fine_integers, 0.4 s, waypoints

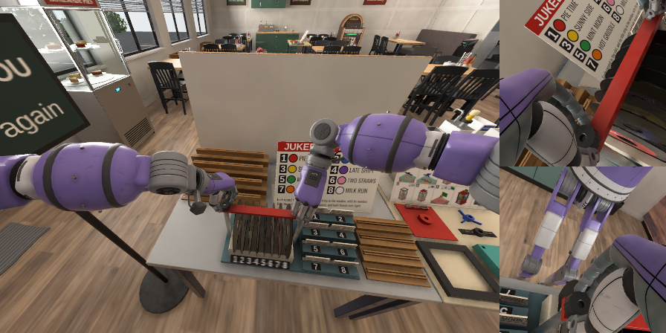R 427 -125 217, 0 -1 -100, -93 37 0, 26, tips 14 26 124, 21 67 125, 4 67 125, -13 63 122. L 427 115 216, 0 1 -100, -80 60 1, 26, tips 15 -27 124, 21 -67 125, 4 -67 125, -12 -63 122. Base. Head 6 42. Camera 143 9 637, 73 8 -67, 11 -99 0
42704,-12456,21694,17658,-25954,82,2569,1412,2609,12421,2115,6698,12537,381,6656,12474,-1251,6256,12181,42705,11484,21580,-14093,28049,189,2568,1539,-2664,12423,2085,-6716,12533,394,-6748,12458,-1227,-6280,12155,0,0,0,1070,7393

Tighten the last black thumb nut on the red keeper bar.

42697,-12438,21687,8789,-30130,32,1117,1621,3805,12103,2043,5950,12381,391,6581,12433,-1251,6243,12183,42793,11514,21572,-4779,31073,102,1078,1618,-3872,12127,2047,-5984,12348,410,-6660,12417,-1228,-6347,12158,8,-10,4,1059,7376
